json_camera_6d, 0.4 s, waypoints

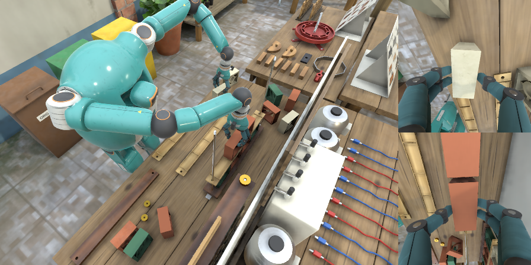R 155 30 1003, 1 67 74, 82 42 -39, 39, tips 0 -29 145, 12 28 146, -12 28 146. L 131 -267 1392, -7 63 77, 63 63 -46, 44, tips 0 31 145, 12 -30 146, -12 -30 147. Base. Camera 1049, -3 -60 -80
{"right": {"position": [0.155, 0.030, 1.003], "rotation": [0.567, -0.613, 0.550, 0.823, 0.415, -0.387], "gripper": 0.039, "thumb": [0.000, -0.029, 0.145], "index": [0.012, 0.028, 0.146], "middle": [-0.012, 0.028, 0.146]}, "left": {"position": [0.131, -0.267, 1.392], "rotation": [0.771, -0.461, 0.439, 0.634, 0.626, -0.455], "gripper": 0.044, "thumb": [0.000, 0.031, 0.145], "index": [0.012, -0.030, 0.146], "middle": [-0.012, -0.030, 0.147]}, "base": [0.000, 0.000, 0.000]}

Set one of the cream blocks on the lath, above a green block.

{"right": {"position": [0.155, 0.023, 0.995], "rotation": [0.567, -0.614, 0.550, 0.824, 0.416, -0.385], "gripper": 0.049, "thumb": [0.000, -0.033, 0.145], "index": [0.012, 0.033, 0.146], "middle": [-0.012, 0.033, 0.147]}, "left": {"position": [0.131, -0.265, 1.393], "rotation": [0.771, -0.461, 0.439, 0.634, 0.625, -0.456], "gripper": 0.024, "thumb": [0.000, 0.010, 0.138], "index": [0.012, -0.014, 0.142], "middle": [-0.012, -0.014, 0.142]}, "base": [0.000, 0.000, 0.000]}
